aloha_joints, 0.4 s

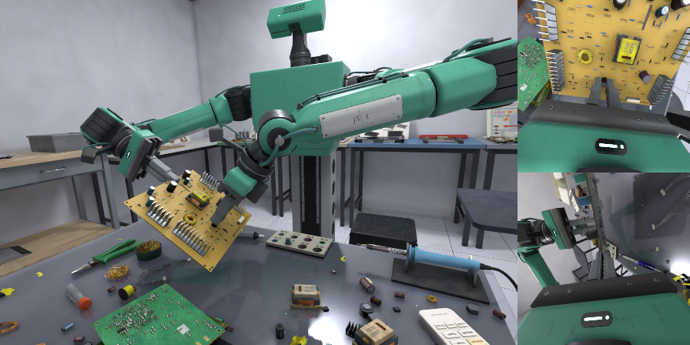R joints 65 48 -62 95 120 -72 28, 592 -142 202, -14 79 -60, 9 -59 -80, 2. L joints 90 31 -102 98 101 -42 -20, 607 -11 139, 10 -60 -79, -99 -17 1, 10. Torso joints 567. Base. Camera 1018 289 333, -88 -43 -21, -43 90 -5
[1.570, 0.546, -1.778, 1.711, 1.759, -0.731, -0.349, 0.10, 1.132, 0.831, -1.089, 1.650, 2.088, -1.252, 0.491, 0.02, 0.567, 0.000, 0.000, 0.000]

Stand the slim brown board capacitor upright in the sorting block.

[1.576, 0.557, -1.771, 1.720, 1.766, -0.741, -0.352, 0.00, 1.127, 0.833, -1.085, 1.652, 2.092, -1.242, 0.487, 0.00, 0.567, 0.000, 0.000, 0.000]
